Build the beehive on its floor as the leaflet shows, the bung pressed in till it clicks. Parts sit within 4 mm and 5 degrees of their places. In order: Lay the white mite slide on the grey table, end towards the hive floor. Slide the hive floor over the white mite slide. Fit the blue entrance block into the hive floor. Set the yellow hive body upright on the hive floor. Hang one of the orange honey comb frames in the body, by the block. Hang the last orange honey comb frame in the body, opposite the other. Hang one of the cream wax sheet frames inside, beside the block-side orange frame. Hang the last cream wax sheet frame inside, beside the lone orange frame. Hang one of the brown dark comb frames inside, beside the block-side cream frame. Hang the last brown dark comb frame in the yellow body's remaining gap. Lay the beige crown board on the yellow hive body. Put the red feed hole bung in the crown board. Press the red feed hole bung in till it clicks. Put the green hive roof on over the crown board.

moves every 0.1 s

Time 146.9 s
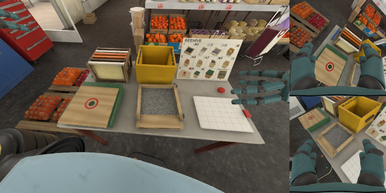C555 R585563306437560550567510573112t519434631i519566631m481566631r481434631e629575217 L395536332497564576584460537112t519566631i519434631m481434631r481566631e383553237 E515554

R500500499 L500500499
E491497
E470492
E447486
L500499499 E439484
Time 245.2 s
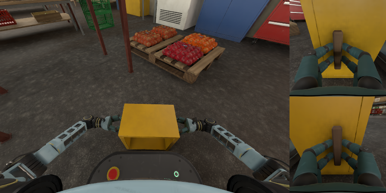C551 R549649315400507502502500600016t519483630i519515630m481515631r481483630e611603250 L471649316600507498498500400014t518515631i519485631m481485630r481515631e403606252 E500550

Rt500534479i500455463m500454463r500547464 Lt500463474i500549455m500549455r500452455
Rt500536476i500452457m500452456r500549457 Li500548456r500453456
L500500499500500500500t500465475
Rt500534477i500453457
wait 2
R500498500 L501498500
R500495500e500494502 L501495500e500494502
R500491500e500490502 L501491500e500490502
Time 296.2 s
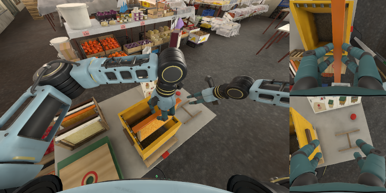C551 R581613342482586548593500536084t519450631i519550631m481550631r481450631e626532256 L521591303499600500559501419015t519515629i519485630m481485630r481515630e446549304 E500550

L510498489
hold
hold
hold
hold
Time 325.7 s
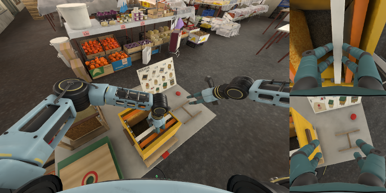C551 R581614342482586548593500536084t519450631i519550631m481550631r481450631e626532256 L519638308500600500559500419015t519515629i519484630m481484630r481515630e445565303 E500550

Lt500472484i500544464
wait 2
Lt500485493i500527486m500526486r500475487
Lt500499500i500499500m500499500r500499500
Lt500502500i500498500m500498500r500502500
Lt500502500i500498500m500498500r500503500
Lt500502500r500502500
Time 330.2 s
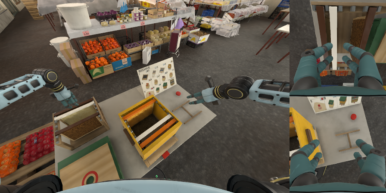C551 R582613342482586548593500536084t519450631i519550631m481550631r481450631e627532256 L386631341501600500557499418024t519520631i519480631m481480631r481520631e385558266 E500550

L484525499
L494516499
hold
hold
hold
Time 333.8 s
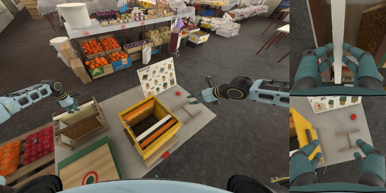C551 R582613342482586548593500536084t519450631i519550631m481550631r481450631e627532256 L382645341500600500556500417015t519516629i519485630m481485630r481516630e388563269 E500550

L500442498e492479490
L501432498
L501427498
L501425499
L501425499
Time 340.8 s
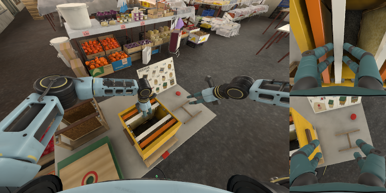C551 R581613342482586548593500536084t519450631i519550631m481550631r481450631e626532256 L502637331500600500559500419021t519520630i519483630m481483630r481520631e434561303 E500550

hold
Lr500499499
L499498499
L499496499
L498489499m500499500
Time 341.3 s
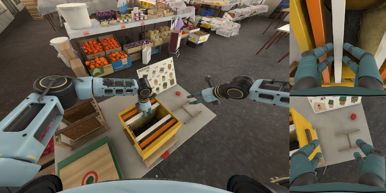C551 R581613342482586548593500536084t519450631i519550631m481550631r481450631e626532256 L502637331500600500559500419021t519519630i519482630m481482630r481520630e434561303 E500550

L498480498i500499499
L490475500i500499500r500501500
L475475505t500501500i500497500m500498500r500502500
L457480510t500502501i500497501m500497501r500503501e466488492
L442488513t500503501i500497501m500497501e458490488
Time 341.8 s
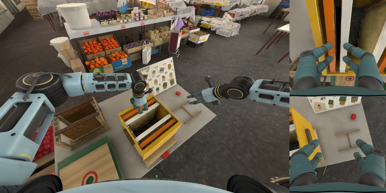C551 R581613342482586548593500536084t519450631i519550631m481550631r481450631e626532256 L494628333500600500559500419025t519521630i519480630m481480630r481521630e427557302 E500550

L434494515m500497501e455491485
L431498515500501500500
L429499514
L429499511i500499500
L428499506
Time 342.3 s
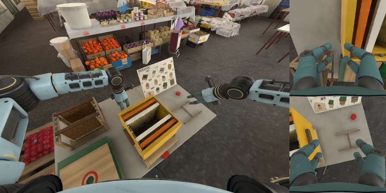C551 R582613342482586548593500536084t519450631i519550631m481550631r481450631e626532256 L467628339501600500559500419028t519522631i519478631m481478631r481522631e409555293 E500550

L427499501500501501500
L427499495e460499467
L428499490e461498463
L429499484499501500500e463498460
L431500478e465500456
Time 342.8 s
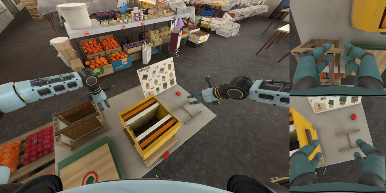C551 R582614342482586548593500536084t519450631i519550631m481550631r481450631e627532256 L438627336500600500558500418028t519522631i519478631m481478631r481522631e393555279 E500550

L432500474e467501453
L434500471500501501500e471501450
L435500469e475502449
L435500468e479502448
L438505469
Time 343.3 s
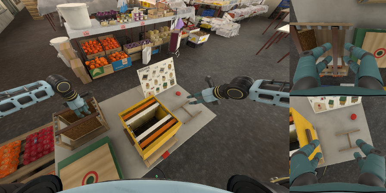C551 R582613342482586548593500536084t519450631i519550631m481550631r481450631e627532256 L412628324500600501557500418028t519522631i519478631m481478631r481522631e382555258 E500550

L443514471
L456523477
L472528485
L486524492
L494516497500501500500
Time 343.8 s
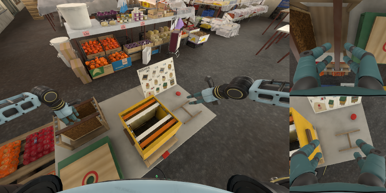C551 R582614343482586548593500536084t519450631i519550631m481550631r481450631e627532257 L398637317500600500557500418028t519522631i519478631m481478631r481522631e379557247 E500550

hold
L500502499
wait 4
L501499499
hold
L501499499
hold
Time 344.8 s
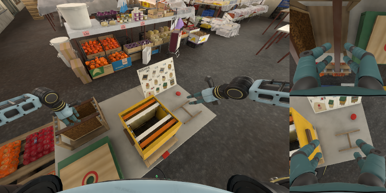C551 R582614342482586548593500536084t519450631i519550631m481550631r481450631e627532257 L398638317500600500556500417028t519522631i519478631m481478631r481522631e379557247 E500550

hold
L501508500
L501517500
L501524501
L501526501
L501524500
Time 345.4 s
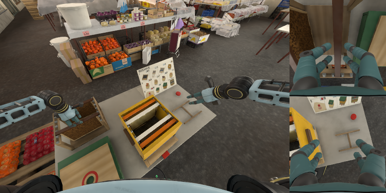C551 R582614342482586548593500536084t519450631i519550631m481550631r481450631e627532256 L398644318500600500556500417028t519522631i519478631m481478631r481522631e379558250 E500550

L500519499
L500512498
hold
hold
Lt500496500i500504500m500505500r500496500
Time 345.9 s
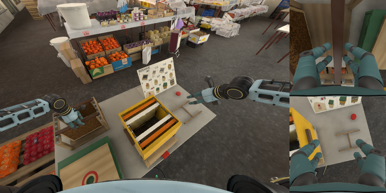C551 R582614342482586548593500536084t519450631i519550631m481550631r481450631e627532256 L398649318500600500556500417028t519522631i519478631m481478631r481522631e380559252 E500550

hold
Lt500495500i500504500r500496500
Lt500496500i500504500m500504500r500496500
Lt500493497i500511496m500511496r500489496
Lt500479490i500532483m500532482r500468483
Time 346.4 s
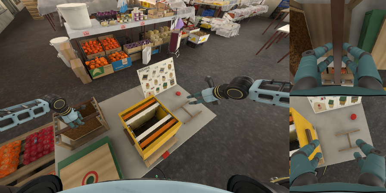C551 R582614342482586548593500536084t519450631i519550631m481550631r481450631e627532256 L398649318500600500556500417018t519517630i519483630m481483631r481517631e380559252 E500550

Lt500469480i500545466m500545465r500455466
Lt500471482i500543468m500544467r500457468
Lt500472483i500542469m500543468r500458469
Li500543467m500544466r500458468
Lt499471482i500543466m500544465r500457466
Li500544466
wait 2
L500488499
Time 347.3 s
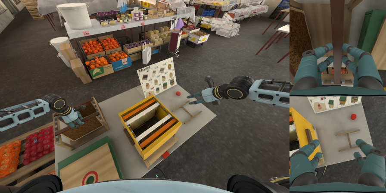C551 R582614342482586548593500536084t519450631i519550631m481550631r481450631e627532257 L398649318500600500556500417015t518515629i519484630m481484630r481515630e380559252 E500550

L500475499
L500457500i500544465m500545464
L500444499
L501433499
L501427499
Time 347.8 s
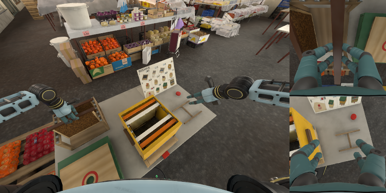C551 R582614342482586548593500536084t519450631i519550631m481550631r481450631e627532256 L398633318500600501556500417015t518515629i519484630m481484630r481515630e379557246 E500550

L501425499
L500425499
L502425499
L507427501
L522438506
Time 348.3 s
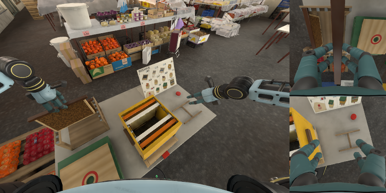C551 R582614342482586548593500536084t519450631i519550631m481550631r481450631e627532257 L399604318500600501556500417015t518515629i519484630m481484630r481515630e378554244 E500550

L539453513e508485532
L554471519499499501500e511483541
L564485523
L568493524
L570497523
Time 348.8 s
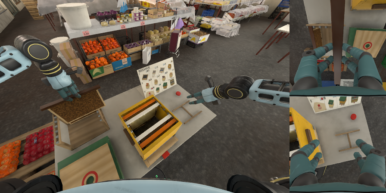C551 R582613342482586548593500536084t519450631i519550631m481550631r481450631e627532256 L419592326499600500557500418015t518515629i519484630m481484630r481515630e383548260 E500550

L571499521500499499500
L572500519
L573500515e535489547
L574500511e538489544
L575499505501499499500e540489540
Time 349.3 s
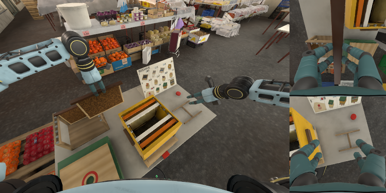C551 R582613342482586548593500536084t519450631i519550631m481550631r481450631e627532256 L447592334499600499557500418015t518515629i519484630m481484630r481515630e395543279 E500550

L575499499t501471483e542491537
L575499492e542493533
L574500486e544493530
L572500480e543494526
L570500475500499499500e545493523
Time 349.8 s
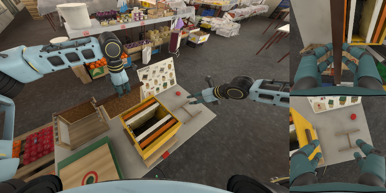C551 R582613342482586548593500536084t519450631i519550631m481550631r481450631e626532256 L479592331499600500558501419015t519515629i519484630m481484630r481515630e411540292 E500550

L569499471
L568499468
L566499467t499472484
L563500468
L553500473500499499500
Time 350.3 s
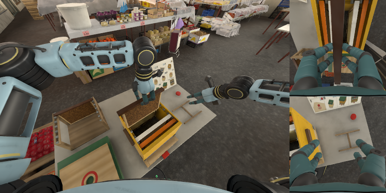C551 R582613342482586548593500536084t519450631i519550631m481550631r481450631e626532256 L505592320499600500559501419015t519515629i519484630m481484630r481515630e430537300 E500550

L541500478
L525499486
hold
hold
hold
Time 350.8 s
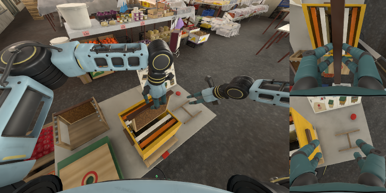C551 R581613342482586548593500536084t519450631i519550631m481550631r481450631e626532256 L514592316499600500560500420015t518515629i519484630m481484630r481515630e439537301 E500550

L499499498500500499500
hold
hold
L499508498
L499519497500501500500e501507502
L499535497e501512503
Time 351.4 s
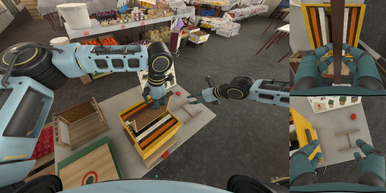C551 R581613342482586548593500536084t519450631i519550631m481550631r481450631e626532256 L514594316500600500560500420015t518515629i519484630m481484630r481515630e439538302 E500550

L499546497e502518504
L498554498e503524505
L498558498e504527505
L498560498e505527504
L499558498e506527503
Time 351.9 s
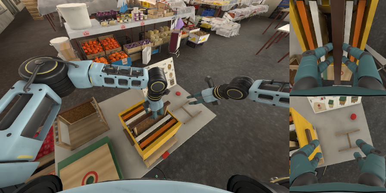C551 R581614342482586548593500536084t519450631i519550631m481550631r481450631e626532256 L514616316500600500559500419015t518515629i519484630m481484630r481515630e440547303 E500550

L499551498e506525502
L499542499e504520501
L498533499
L498526499
L498522499
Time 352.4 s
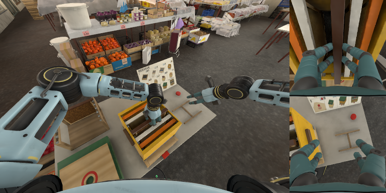C551 R581613342482586548593500536084t519450631i519550631m481550631r481450631e626532256 L514632316500600500559500419015t518515629i519484630m481484630r481515630e442555304 E500550

L499518498
L499512498
hold
hold
hold
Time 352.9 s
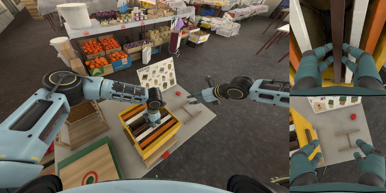C551 R581613342482586548593500536084t519450631i519550631m481550631r481450631e626532256 L514637315500600500559500419015t518515629i519484630m481484630r481515630e442558304 E500550

hold
L500500499t500485494i499526487m499527486r499475487
Lt500501500i500501500m500501500r500501500
Lt500502500i500498500m500498500r500502500
Lt500503500i500498500m500498500r500503500
Lt500502500
L501498498
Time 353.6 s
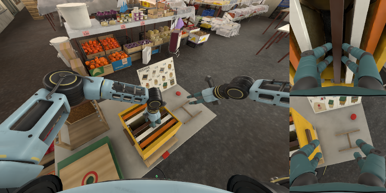C551 R582613342482586548593500536084t519450631i519550631m481550631r481450631e626532256 L514637316500600500559500419020t518517629i519480631m481480631r481517630e443558304 E500550

L500496498i500501499m500501499
L500493498
L500485499t500503501r500503501
L497477500
L485474508i500499500m500499500r500502500
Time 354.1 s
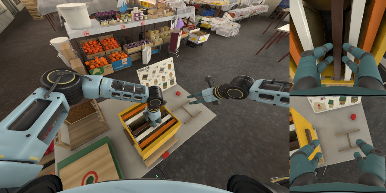C551 R581613342482586548593500536084t519450631i519550631m481550631r481450631e626532256 L514634316500600500559500419022t518519630i519481630m481481630r481519630e442556304 E500550

L470477517t500502501i500498501m500498501r500502501
L456484527t500502501i500497501m500497501r500502501e464489495
L446491532t500502501r500502501e461492493
L440496535t500502500r500502500e458495490
L438498535e458499488
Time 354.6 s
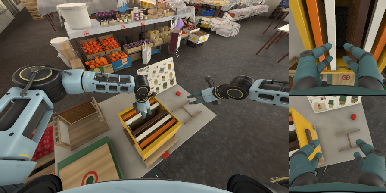C551 R581613342482586548593500536084t519450631i519550631m481550631r481450631e626532256 L498628326500600500559500419027t518522631i519478631m481479631r481522631e428552302 E500550

L436499532500501500500t500501500m500499500e459500486
L434499529e462499485
L432499525
L431499522
L430499518
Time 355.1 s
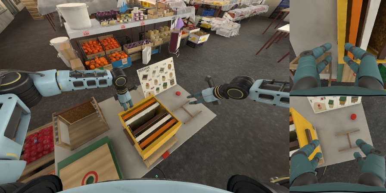C551 R582613342482586548593500536084t519450631i519550631m481550631r481450631e626532256 L472627337501600500558499419028t518523631i519478631m481478631r481523631e411552294 E500550

L429500514
L428500511500501501500e467499475
L428500508e470498475
L428499507
L428499507
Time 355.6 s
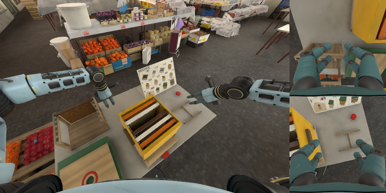C551 R582613342482586548593500536084t519450631i519550631m481550631r481450631e626532256 L444627342501600500557499418028t518523631i519478631m481478631r481523631e398552284 E500550

L428500507
L428500507
L428500507
L428499507501501501500e489500485
L429499507
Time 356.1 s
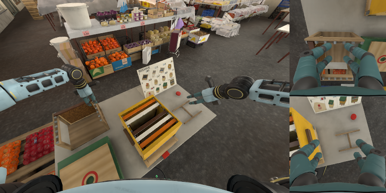C551 R582613342482586548593500536084t519450631i519550631m481550631r481450631e627532256 L416627345501600499557499418028t518523631i519478631m481478631r481523631e390553275 E500550

L429499507
L428500506
L430501506
L435509506
L443518505
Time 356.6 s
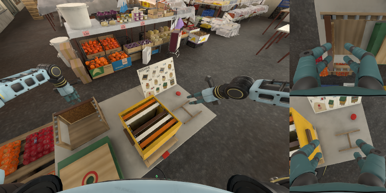C551 R582613342482586548593500536084t519450631i519550631m481550631r481450631e627532256 L390628348501600500557500418028t518523631i519478631m481478631r481523631e389555273 E500550

L461526504500501501500
L478528502
L491521501
hold
hold
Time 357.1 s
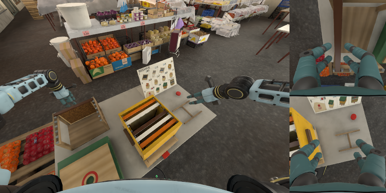C551 R582613342482586548593500536084t519450631i519550631m481550631r481450631e627532256 L377637349500600499556499417028t518523631i519478631m481478631r481523631e392560277 E500550

hold
hold
hold
L501508498
L501516498
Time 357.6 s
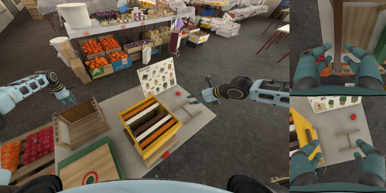C551 R582613342482586548593500536084t519450631i519550631m481550631r481450631e627532256 L377639349500600500556500417028t518523631i519478631m481478631r481523631e392560277 E500550

L501523498
L500525498e508511508
L500524498e509509509
L500519498
L500512498
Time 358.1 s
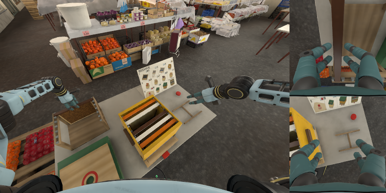C551 R582613342482586548593500536084t519450631i519550631m481550631r481450631e627532256 L377647349500600500556500417028t518523631i519478631m481478631r481523631e395564280 E500550

hold
L500502499
Lt500495500i500504500m500505500r500496500
hold
Lt500495500i500504500m500505500r500496500
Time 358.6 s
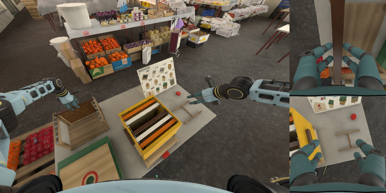C551 R582613342482586548593500536084t519450631i519550631m481550631r481450631e627532256 L377649349500600500556500417022t518519631i519481631m481481631r481520631e396565280 E500550

Lt500496500i500504500m500504500r500496500
Lt500493498i500511497m500511496r500489497
Lt500479490i500531484m500532483r500469484
Lt500469481i500544468m500544467r500457468
Lt500473484i500540472m500540472r500461473
Lt500475486i500537475m500538475r500464476
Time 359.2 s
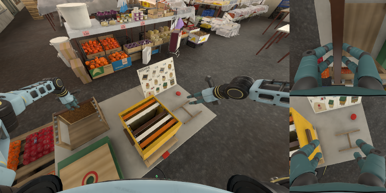C551 R582613342482586548593500536084t519450631i519550631m481550631r481450631e627532256 L377649349500600500556500417015t518515630i519484630m481484630r481515630e396565280 E500550

Lt500476487i500537476m500537476r500465478
Lm500537475r500465477
hold
hold
hold
Li500538475m500538475r500464477
L500498498
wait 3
L501487499
L501474499
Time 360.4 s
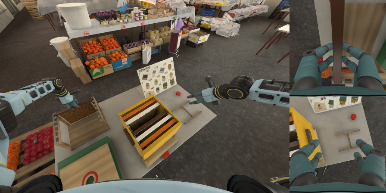C551 R582613342482586548593500536084t519450631i519550631m481550631r481450631e627532256 L377648349500600500556500417015t518515630i519484630m481484631r481516630e395564280 E500550

L501455499
L501441498
L501431498
L501426498
L501424498
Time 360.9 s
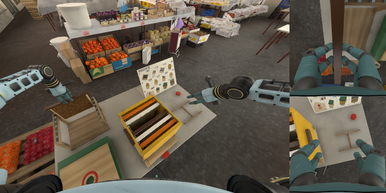C551 R582613342482586548593500536084t519450631i519550631m481550631r481450631e627532256 L377630349500600500556500417015t518515630i519484630m481484631r481516630e390555274 E500550

L501423498e498474495
L504423499e502472499
L510426499
L527439498
L546456497
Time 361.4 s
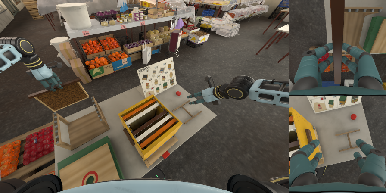C551 R582613342482586548593500536084t519450631i519550631m481550631r481450631e627532256 L380598349500600500556500417015t518515630i519484630m481484631r481516630e390545272 E500550

L562474497500499500500
L571487497
L575494498e507494509
L577497497e510493512
L578499497499499499500e514492516
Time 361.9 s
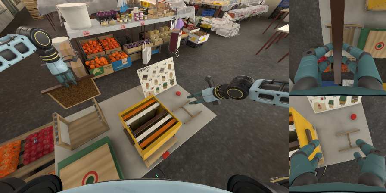C551 R582613342482586548593500536084t519450631i519550631m481550631r481450631e627532256 L406592349499600501557501418015t518515630i519484630m481484631r481516630e391543273 E500550

L578500497
L578500497
L577500496
L577500494e526493525
L577499493e529492525
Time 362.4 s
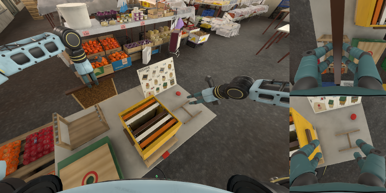C551 R582613342482586548593500536084t519450631i519550631m481550631r481450631e627532256 L436592349499600500557500418015t518515630i519484630m481484631r481515630e398540282 E500550

L577499490e532491525
L576499487500499499500
L575499483
L573499479
L572500475e536494519
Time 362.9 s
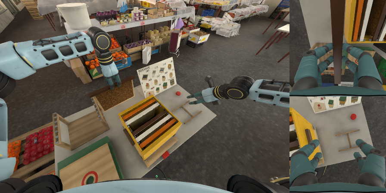C551 R582613342482586548593500536084t519450631i519550631m481550631r481450631e626532256 L466592344499600500558500419015t518515630i519484630m481484631r481515630e411537291 E500550

L571500472t500477488i500538474m500538474e538493517
L569499468500499499500e539492515
L567499465e539493513
L564499462e539493511
L558499462
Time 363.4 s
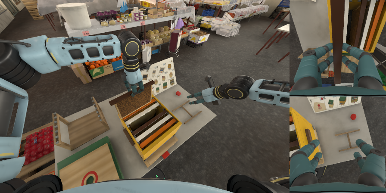C551 R582613342482586548593500536084t519450631i519550631m481550631r481450631e626532256 L494592333499600500559500419015t518515630i519484630m481484630r481516630e426534297 E500550

L548499466
L537499472
L522499481
L511499490
hold
